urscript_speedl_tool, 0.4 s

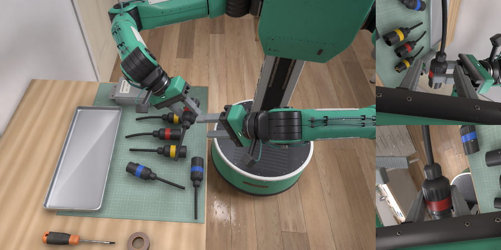R 9 668 551, 63 76 -15, -73 65 20, 40. L 50 638 484, -79 49 36, -48 -87 13, 53. Camera 891, 0 79 61, 100 0 0

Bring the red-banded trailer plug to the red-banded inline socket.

speedl(in_tool([0.000, 0.000, 0.000, 0.00, 0.00, 0.00]), a=5) # right
rq_move(186) # right
speedl(in_tool([0.004, 0.014, 0.099, 0.00, 0.00, 0.00]), a=5) # left
rq_move(132) # left
